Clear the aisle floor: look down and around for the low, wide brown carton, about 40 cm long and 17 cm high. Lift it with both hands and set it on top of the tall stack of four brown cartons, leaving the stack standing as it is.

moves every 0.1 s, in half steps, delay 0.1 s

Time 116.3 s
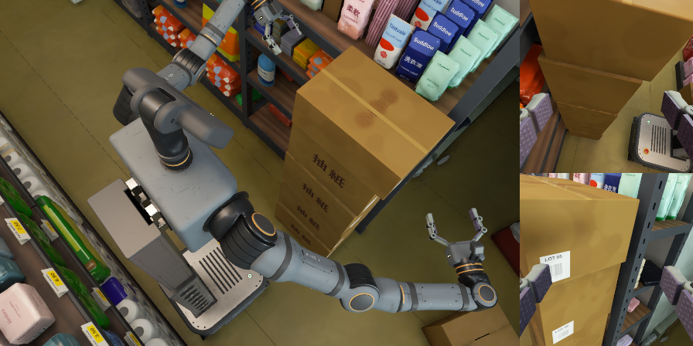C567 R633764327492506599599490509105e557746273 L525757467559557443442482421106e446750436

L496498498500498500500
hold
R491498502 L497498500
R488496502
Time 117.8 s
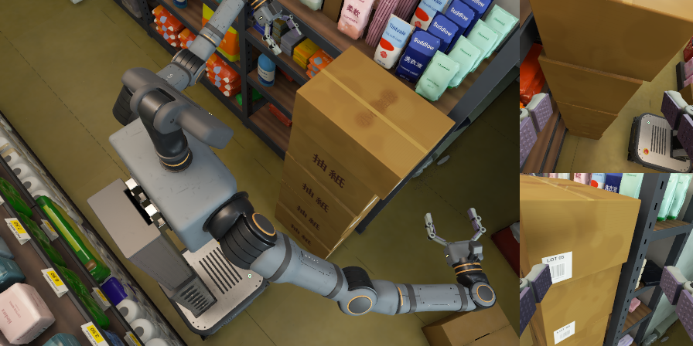C567 R632764327492507599599490509105e556747271 L525757467559557444442482420106e445750436

done
